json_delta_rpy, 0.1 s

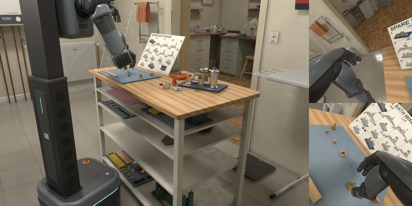R 456 -56 927, -1 -1 -100, 100 8 -1, 42, tips 17 17 124, 26 76 125, 6 76 125, -13 40 67. L 643 268 1217, 0 0 -100, -98 -20 0, 96, tips 17 13 122, 29 -106 123, 6 -107 125, -18 -107 121. Base. Camera -808 -1313 1288, 73 60 -34, 63 -78 -1

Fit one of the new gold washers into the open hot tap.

{"right": {"position": {"x": -1.6, "y": -1.1, "z": -6.9}, "grip": 0.33, "thumb": {"thumb_x": 0.0, "thumb_y": 3.0, "thumb_z": 0.0}, "index": {"index_x": -1.0, "index_y": -2.0, "index_z": 0.0}, "middle": {"middle_x": 0.0, "middle_y": -2.0, "middle_z": 0.0}}}
